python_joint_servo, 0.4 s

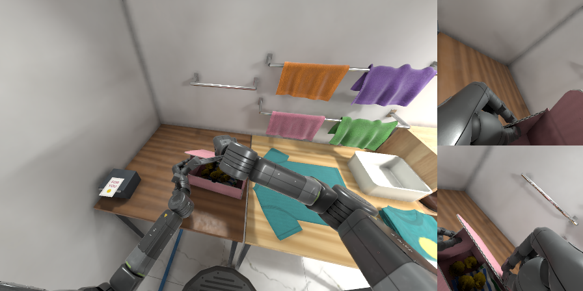R joints 59 13 -67 114 15 -90 59, 462 66 1010, 29 10 -95, 90 30 31, 0, tips 13 40 122, 19 50 125, 7 43 68, -10 41 60, -22 40 55. L joints 0 13 -20 104 -56 -42 160, 527 207 892, 93 -35 -10, -34 -93 12, 0, tips 15 -36 125, 17 -52 126, 6 -45 63, -10 -43 56, -22 -41 51. Torso joints 329. Base. Head 8 42. Camera 83 13 1425, 72 10 -68, 14 -99 0
right.servo_j([1.030, 0.222, -1.161, 1.991, 0.256, -1.570, 1.031])
right.gripper.move(0.000)
right.move_thumb(0.013, 0.040, 0.122)
right.move_index(0.019, 0.050, 0.125)
right.move_middle(0.007, 0.043, 0.068)
right.move_ring(-0.010, 0.041, 0.060)
right.move_little(-0.022, 0.040, 0.055)
left.servo_j([-0.003, 0.227, -0.356, 1.811, -0.977, -0.739, 2.799])
left.gripper.move(0.000)
left.move_thumb(0.015, -0.036, 0.125)
left.move_index(0.017, -0.052, 0.126)
left.move_middle(0.006, -0.045, 0.063)
left.move_ring(-0.010, -0.043, 0.056)
left.move_little(-0.022, -0.041, 0.051)
torso.move(0.329)
base.move(0.000, 0.000, 0.000)
head.move(0.140, 0.735)

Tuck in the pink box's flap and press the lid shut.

right.move_thumb(0.014, 0.042, 0.122)
right.move_index(0.019, 0.052, 0.125)
right.move_little(-0.021, 0.040, 0.055)
left.gripper.move(0.016)
left.move_thumb(0.016, -0.026, 0.124)
left.move_index(0.015, -0.069, 0.126)
left.move_middle(0.006, -0.044, 0.068)
left.move_ring(-0.010, -0.040, 0.061)
left.move_little(-0.021, -0.040, 0.056)
